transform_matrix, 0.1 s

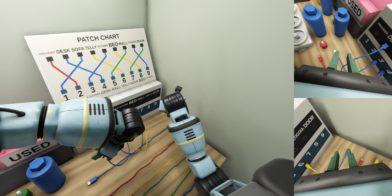R 576 -344 171, 57 -37 -74, -56 -83 -1, 25. L 464 40 174, 25 62 -74, 92 -38 -1, 25. Base. Head -22 34. Camera 142 -33 601, 77 -31 -56, -37 -93 0
right matrix: 0.607 -0.556 0.568 0.576 -0.417 -0.831 -0.369 -0.344 0.677 -0.013 -0.736 0.171; gripper: 0.025
left matrix: 0.289 0.924 0.252 0.464 0.683 -0.383 0.622 0.040 0.671 -0.007 -0.742 0.174; gripper: 0.025
base: 0.000 0.000 0.000
head: -0.380 0.592

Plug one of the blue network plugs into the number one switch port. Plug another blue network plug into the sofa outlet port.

right matrix: 0.543 -0.667 0.511 0.583 -0.497 -0.745 -0.444 -0.349 0.677 -0.013 -0.736 0.156
left matrix: 0.184 0.972 0.145 0.461 0.718 -0.234 0.655 0.053 0.671 -0.016 -0.741 0.158
